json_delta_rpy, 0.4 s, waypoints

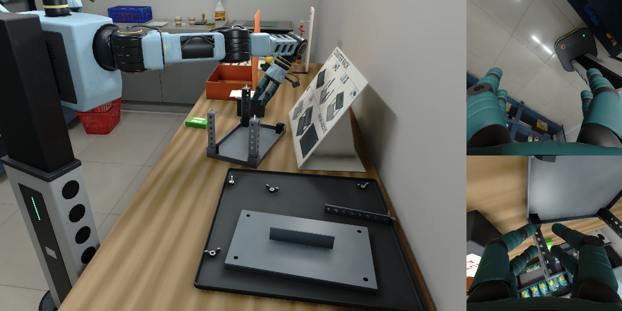R 487 -411 970, -39 37 -84, -92 -24 32, 20, tips 19 -18 131, 19 18 132, -19 18 131, -19 -18 131. L 312 270 1173, 0 0 -100, -48 -88 0, 112, tips 19 66 131, 19 -66 131, -19 -66 131, -19 66 131. Base. Camera -597 -903 1404, 76 42 -49, 49 -87 0

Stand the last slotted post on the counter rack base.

{"right": {"position": {"x": -6.0, "y": -5.4, "z": 58.1}, "rotation": {"roll": -11.4, "pitch": -8.4, "yaw": -2.1}, "grip": 0.05, "thumb": {"thumb_x": 0.0, "thumb_y": 7.1, "thumb_z": -2.1}, "index": {"index_x": 0.0, "index_y": -10.7, "index_z": -3.8}, "middle": {"middle_x": 0.0, "middle_y": -9.7, "middle_z": -3.5}, "ring": {"ring_x": 0.0, "ring_y": 9.7, "ring_z": -3.0}}, "left": {"position": {"x": 0.3, "y": 0.0, "z": -0.1}}, "base": {"forward": 0.0, "left": -0.1, "turn_left": 0.0}}
